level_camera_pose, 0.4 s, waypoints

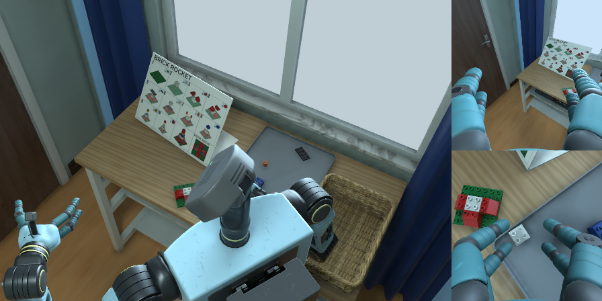R -8 1382 992, -22 83 52, 93 0 38, 42, tips 19 -29 131, 19 29 131, -19 29 131, -19 -29 131. L -421 955 621, -10 27 96, 99 6 9, 112, tips 19 66 131, 19 -66 131, -19 -66 131, -19 66 131. Base. Camera 1467, 0 76 64, 100 0 0
R498845498478583552593500538042t500500500i500500500m500500500r500500500 L395739405490527596599506509112t500500500i500500500m500500500r500500500 B500500500

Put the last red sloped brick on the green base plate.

R538849491469583546583500555042
